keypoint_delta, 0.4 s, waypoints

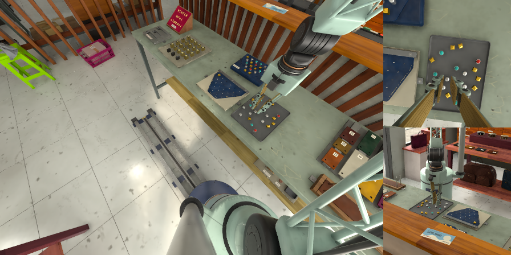R 349 546 394, 0 100 0, 62 0 -79, 22. Camera 1457, 0 89 45, 100 0 0

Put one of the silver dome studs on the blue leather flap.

R499522501
